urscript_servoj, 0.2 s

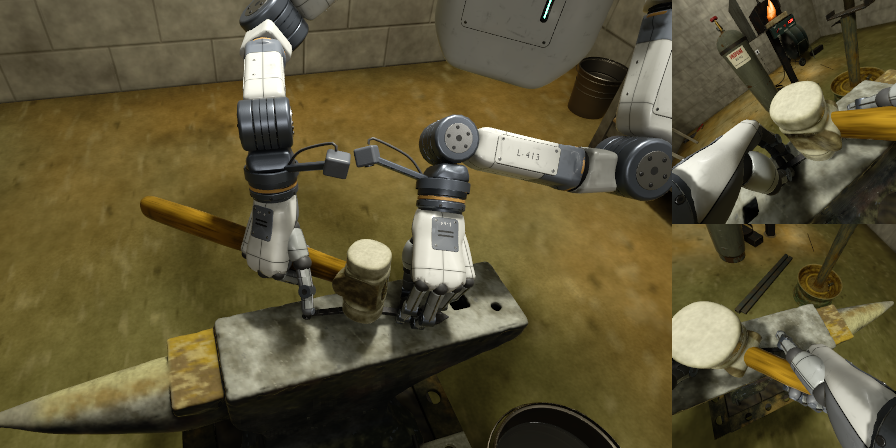R joints 45 32 -52 80 57 -72 43, 481 -104 11, -39 32 -86, 91 0 -41, 0, tips 65 97 77, 21 29 73, 4 28 62, -12 29 56, -27 34 63. L joints 31 12 -59 97 -12 -93 90, 471 34 17, 19 -7 -98, -84 -53 -13, 4, tips 13 -36 124, 23 -55 125, 6 -56 125, -10 -43 56, -22 -42 51. Torso joints 487. Camera 850 94 539, -64 -29 -71, -47 88 6
servoj([0.7798, 0.5587, -0.8994, 1.3963, 0.9874, -1.2583, 0.7530]) # right
rq_move(255) # right
set_thumb([0.065, 0.097, 0.077]) # right
set_index([0.021, 0.029, 0.073]) # right
set_middle([0.004, 0.028, 0.062]) # right
set_ring([-0.012, 0.029, 0.056]) # right
set_little([-0.027, 0.034, 0.063]) # right
servoj([0.5406, 0.2172, -1.0376, 1.6894, -0.2025, -1.6313, 1.5708]) # left
rq_move(244) # left
set_thumb([0.013, -0.036, 0.124]) # left
set_index([0.023, -0.055, 0.125]) # left
set_middle([0.006, -0.056, 0.125]) # left
set_ring([-0.010, -0.043, 0.056]) # left
set_little([-0.022, -0.042, 0.051]) # left
set_torso([0.487])

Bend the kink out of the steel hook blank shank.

servoj([0.8278, 0.6143, -0.7467, 1.4302, 1.2300, -1.3366, 0.6789]) # right
set_thumb([0.064, 0.096, 0.079]) # right
set_index([0.022, 0.031, 0.066]) # right
set_middle([0.006, 0.033, 0.057]) # right
set_ring([-0.012, 0.032, 0.051]) # right
set_little([-0.027, 0.034, 0.059]) # right
servoj([0.5404, 0.2213, -1.0355, 1.7010, -0.2016, -1.6374, 1.5684]) # left
rq_move(255) # left
set_thumb([0.016, -0.056, 0.116]) # left
set_index([0.022, -0.046, 0.121]) # left
set_middle([0.005, -0.048, 0.121]) # left
set_ring([-0.010, -0.044, 0.056]) # left
set_little([-0.021, -0.042, 0.051]) # left
